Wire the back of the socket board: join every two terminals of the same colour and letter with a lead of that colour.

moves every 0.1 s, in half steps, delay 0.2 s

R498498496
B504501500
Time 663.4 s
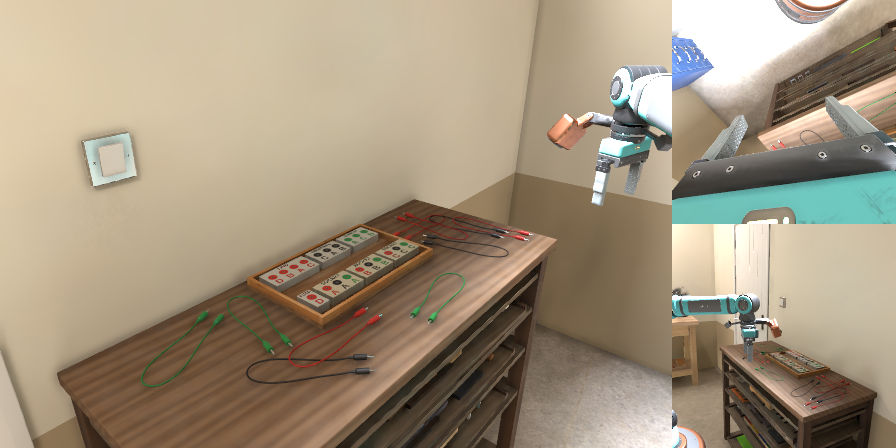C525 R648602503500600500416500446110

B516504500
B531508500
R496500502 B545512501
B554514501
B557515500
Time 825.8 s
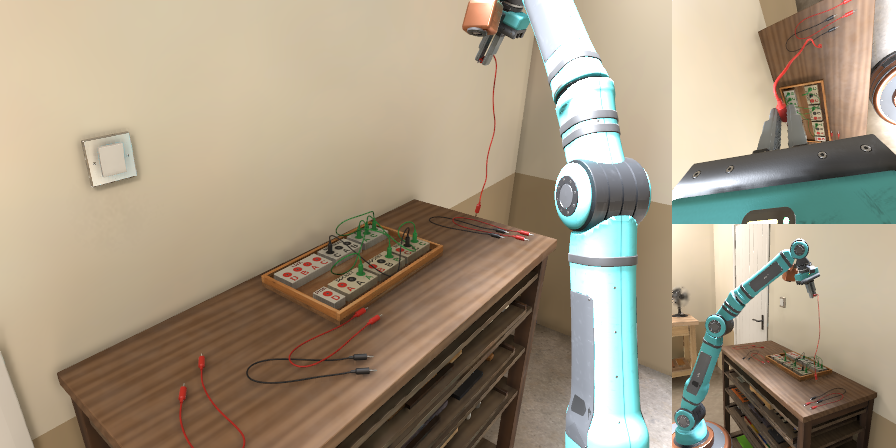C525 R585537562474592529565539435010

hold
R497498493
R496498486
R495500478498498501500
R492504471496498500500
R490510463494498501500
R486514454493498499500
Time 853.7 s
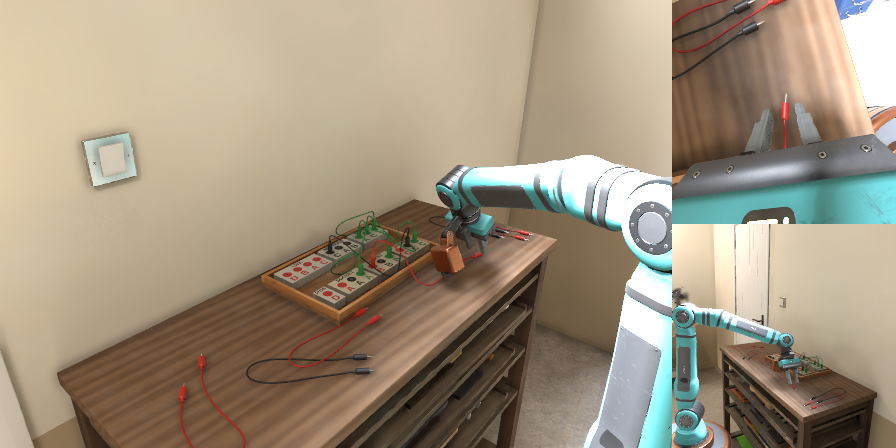C525 R590656544537586535569500428031

hold
hold
hold
R500498500500500500469
hold
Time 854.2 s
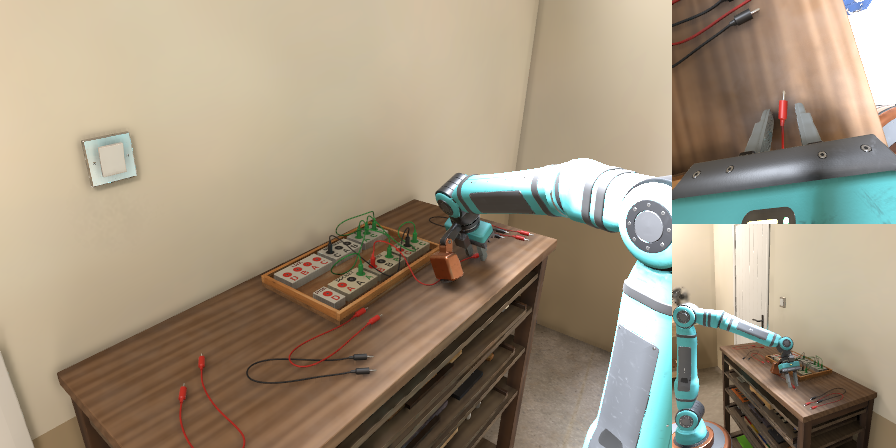C525 R590658544536586535569500428029

hold
R501498497
R498488496
R497470497
R484436494497500503500
R469400489491502510500
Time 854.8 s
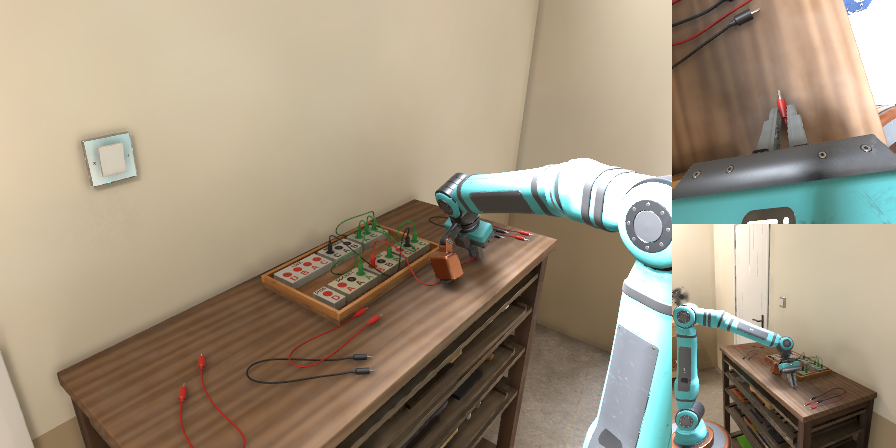C525 R590657544536586535569500428010

R446372482482502519500
R427362477473500527500
R403374472466502537500
R377392468457506547500
R356420465451510554500
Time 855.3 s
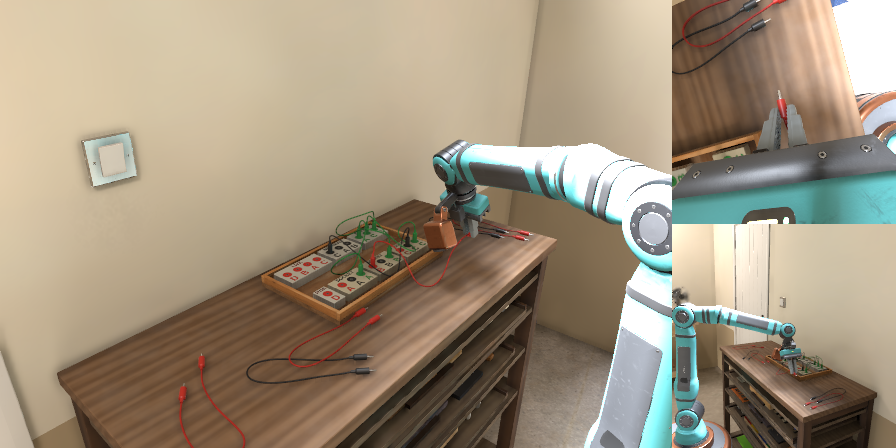C525 R580635541526593525569499428010

R342444462447514563500
R335466463445518565500
R335480463447520569500
R334492463448518571500
R331496462449516573500
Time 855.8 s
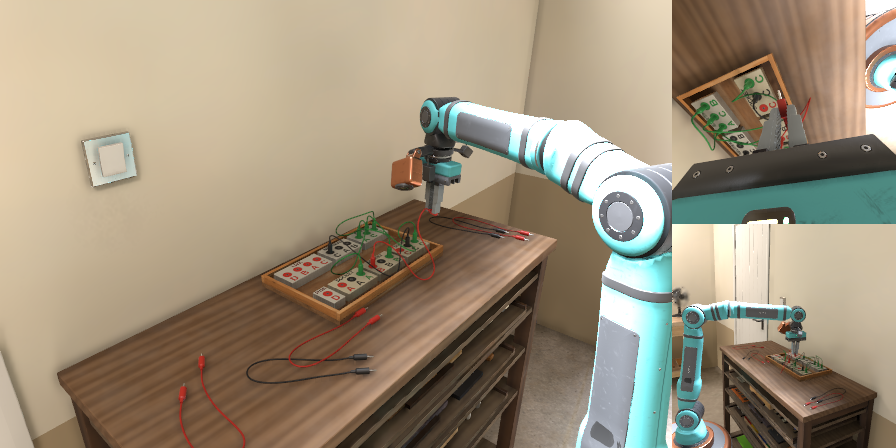C525 R550621534487599489562499421010

R327496464452514571500
R325494465457510567500
R326492467462506558500
R331494467469502549500
R346498471476500539500
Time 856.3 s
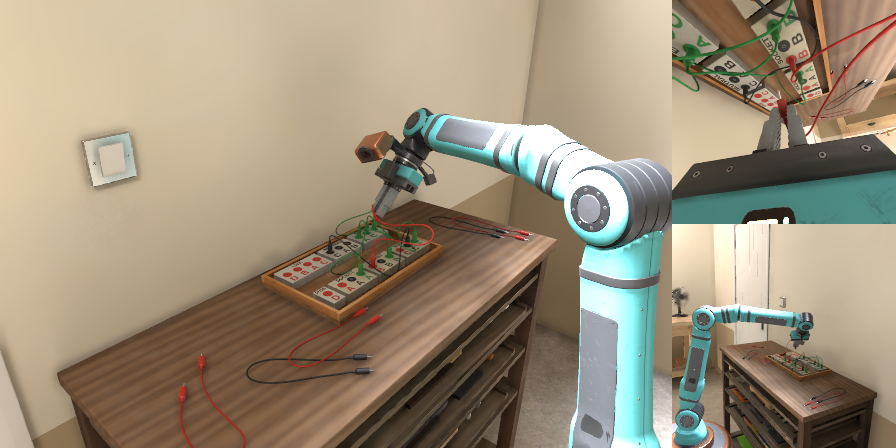C525 R514620526442572462554500416010

R365502476483502527500
R398506481
R431512486495502509500
R463512490
R484508494
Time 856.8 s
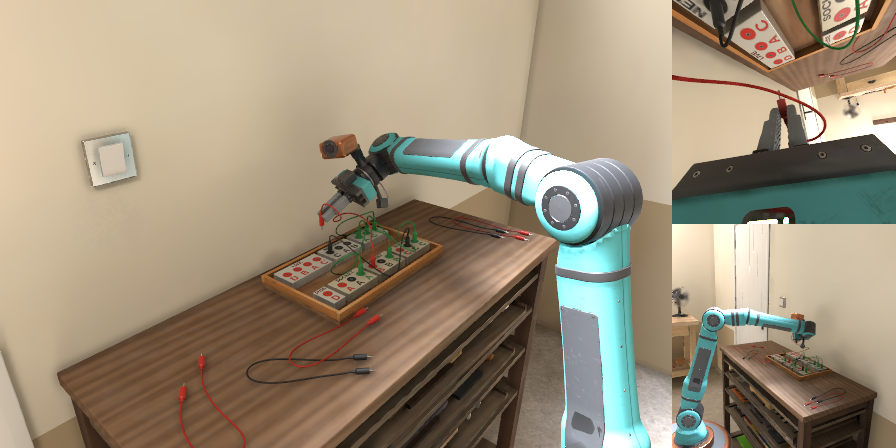C525 R485620521428552454554499416010

R497502497500500500500
hold
hold
R488502497
R472508495
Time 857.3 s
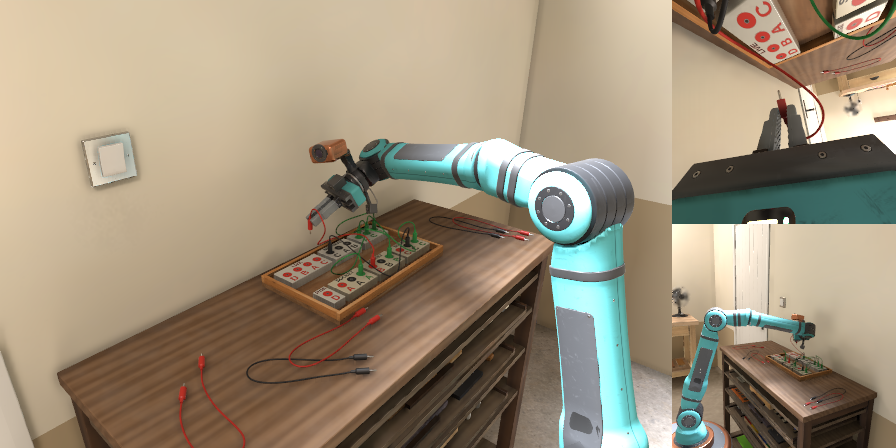C525 R482622520427550453554499416010

R448518490
R432530488501500502500
R431548486
R445564489499500503500
R466574493
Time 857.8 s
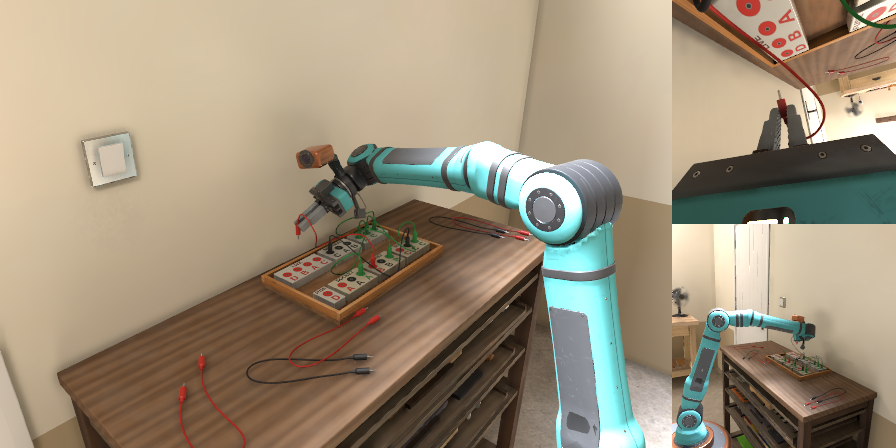C525 R471627519427550453554500416010

R486574497
R497560497
R503542497
R508524494
R516510491
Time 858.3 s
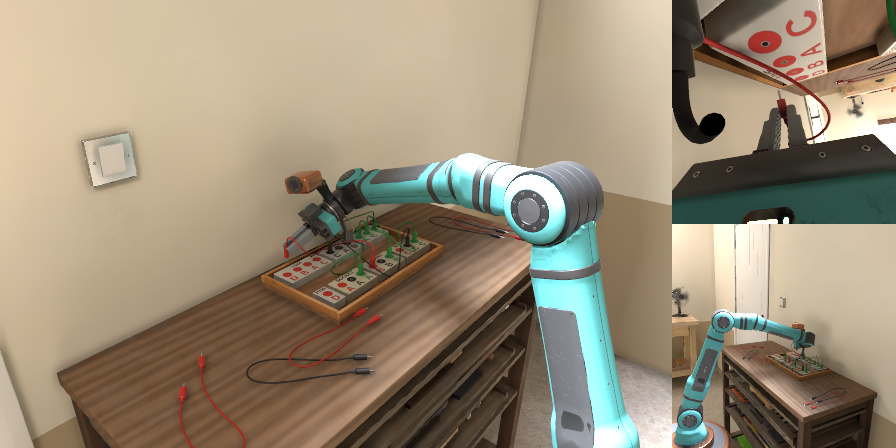C525 R467642518427549453554500416010

R523502488
R529500485
R529500485
R527500486
hold
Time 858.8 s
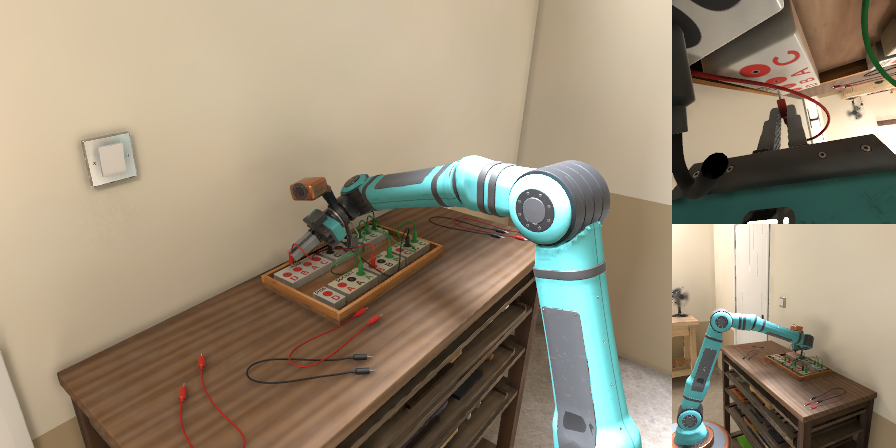C525 R472643516427549453554500416010

hold
R503504497
R501510497
R501518497
R501526497
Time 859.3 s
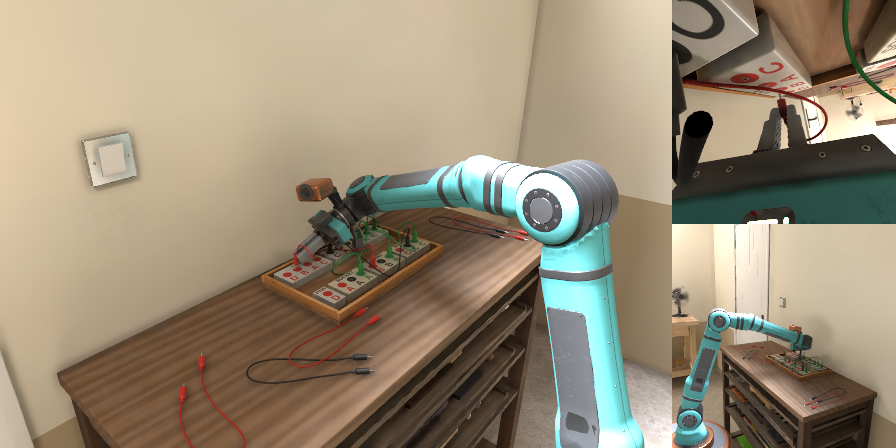C525 R473643515426549453554500416010

R500534496
R498540494
R495540493
hold
R494518492
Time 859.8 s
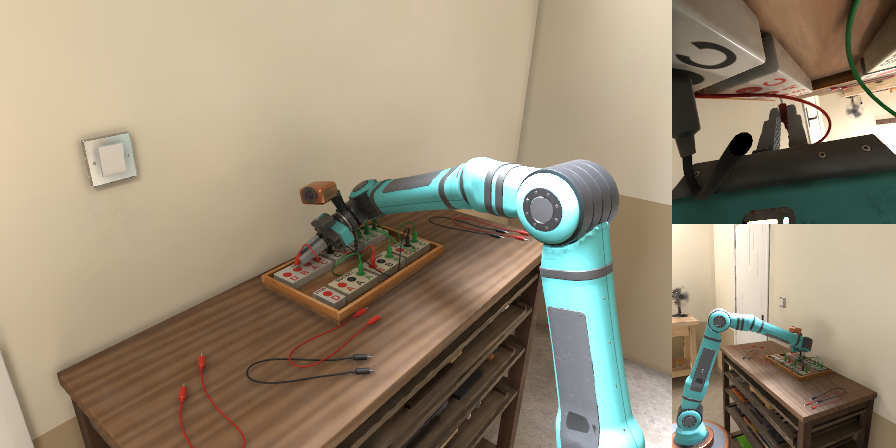C525 R474646516425548454553501415011

R493506490
R493502490
hold
R494500492
hold
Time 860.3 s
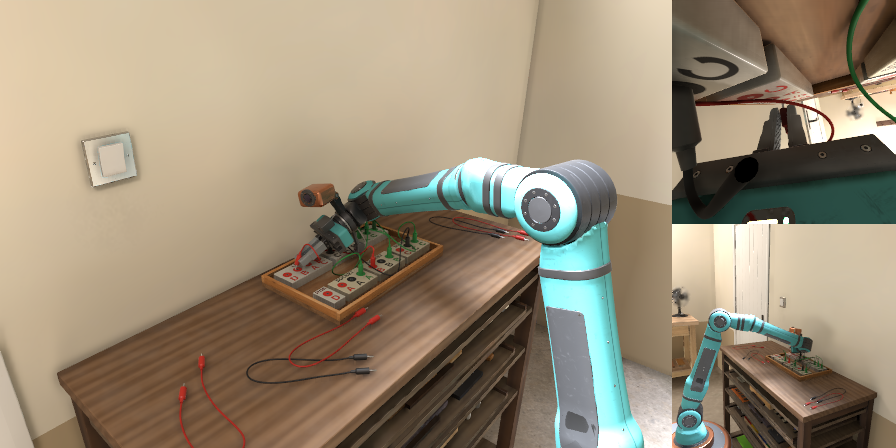C525 R474646515427549453554500416010

hold
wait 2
R499488498
R501474497
R505450502502500499500
R513430505503500497500
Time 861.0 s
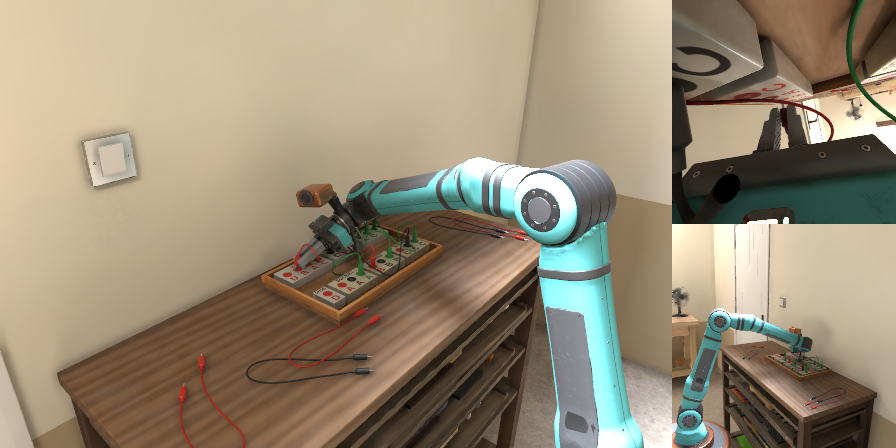C525 R473645515427550453554499416010

R523420512506502493500
R529420516507502491500
R534430518507500491500
R532442519506500493500
R527460517
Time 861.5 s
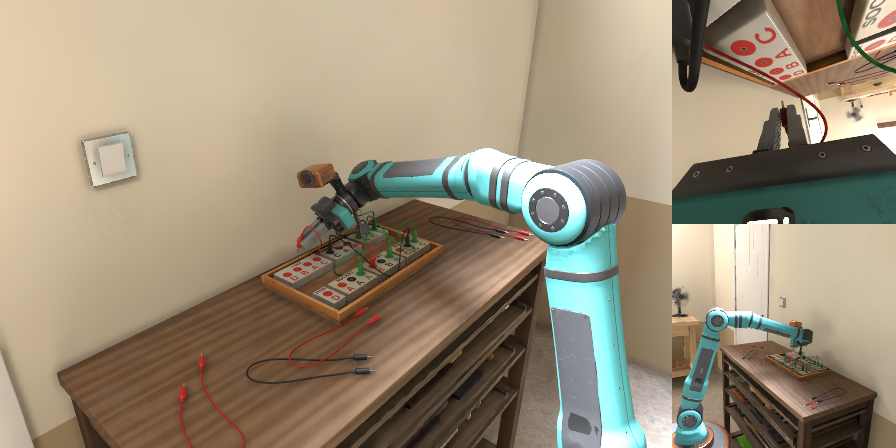C525 R478631518429555455553500415010

R520472511
hold
R504492500
hold
hold
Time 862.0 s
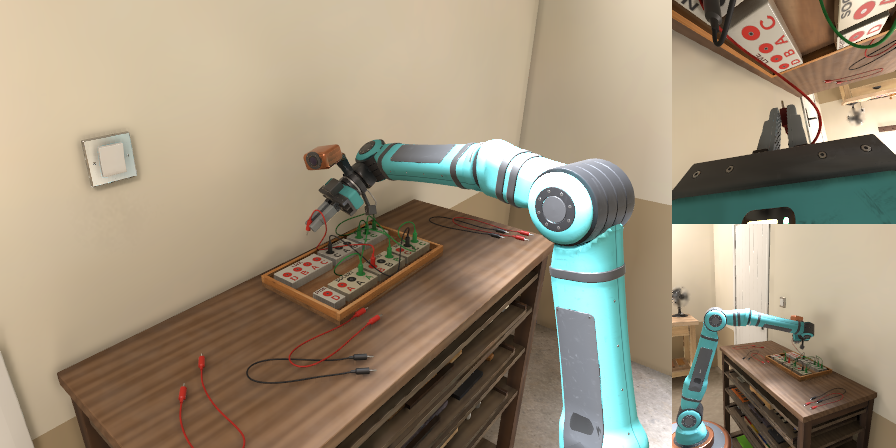C525 R481625520430556456553500415010

R484504494502500495500
R464514487506500489500
R439532481514500477500
R429550477521500469500
R443572479518500472500
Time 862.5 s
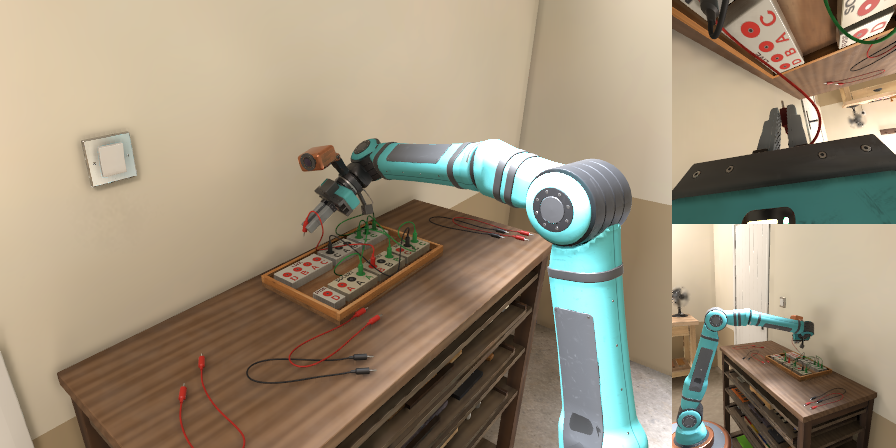C525 R477628519434562458553499415010

R467586488
R489578496504500494500
R502558499
R512532497
R521514493
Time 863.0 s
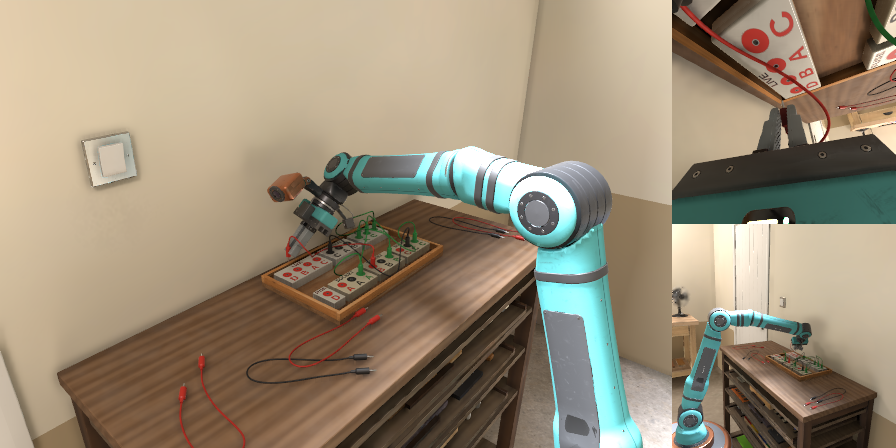C525 R469643517442573463553500415010

R529504492
R530500494
R522498495
R512496497
R506500498
